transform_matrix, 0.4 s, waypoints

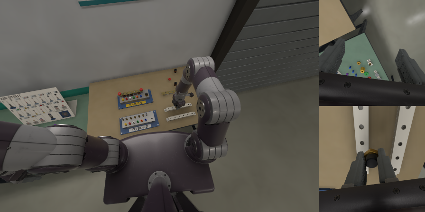R 400 -181 76, 0 -1 -100, -94 -34 0, 24. L 57 484 309, 0 -1 -100, -89 45 0, 94. Base. Camera 5 -4 866, 46 -4 -89, -9 -100 0
right matrix: 0.345 -0.939 0.000 0.400 -0.939 -0.345 -0.008 -0.181 0.008 0.003 -1.000 0.076; gripper: 0.024
left matrix: -0.453 -0.892 0.002 0.057 -0.892 0.453 -0.007 0.484 0.006 -0.005 -1.000 0.309; gripper: 0.094
base: 0.000 0.000 0.000

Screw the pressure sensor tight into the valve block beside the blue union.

right matrix: 0.897 -0.442 -0.002 0.361 -0.442 -0.897 -0.002 -0.068 0.000 0.003 -1.000 0.083; gripper: 0.000
left matrix: -0.453 -0.892 0.003 0.057 -0.892 0.453 -0.008 0.484 0.006 -0.006 -1.000 0.309
